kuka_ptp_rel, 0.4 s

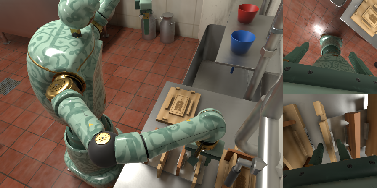R joints 118 56 -105 78 -116 109 -83, 574 -413 63, 0 0 -100, -93 38 0, 36. L joints 146 30 -89 101 -96 131 -151, 397 111 299, 0 0 -100, 0 -100 0, 110. Torso joints 229. Base. Camera 419 -761 758, -6 69 -72, 100 2 -6

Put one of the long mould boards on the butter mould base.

R: PTP_REL {A1 -1.13, A2 0.09, A3 0.17, A4 0.12, A5 0.17, A6 -1.25, A7 0.68}
